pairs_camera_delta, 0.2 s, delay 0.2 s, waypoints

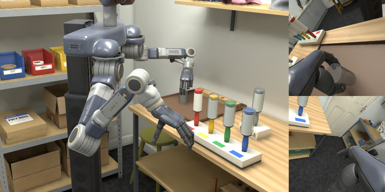R 91 152 1095, -1 94 34, 98 7 -17, 96, tips 15 -12 123, 21 106 124, 4 106 125, -13 107 122, -28 104 102. L 235 -28 1992, 0 94 34, 22 -33 92, 46, tips 15 -14 125, 24 -75 125, 6 -75 125, -10 -40 66, -21 -39 59. Base. Camera 731, 1 -94 -34

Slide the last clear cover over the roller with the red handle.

R: position x=+0 y=+0 z=+0 rotation rx=+0.0 ry=+0.0 rz=+0.0 | L: position x=+0 y=-18 z=-9 rotation rx=-0.2 ry=+0.1 rz=+0.0 grip=-16 thumb thumb_x=+1 thumb_y=-20 thumb_z=-3 index index_x=-1 index_y=+10 index_z=-1 middle middle_x=+0 middle_y=+10 middle_z=-2 ring ring_x=+0 ring_y=+0 ring_z=-5 little little_x=+1 little_y=+0 little_z=-4 | base forward=+0 left=+0 turn_left=+0.0
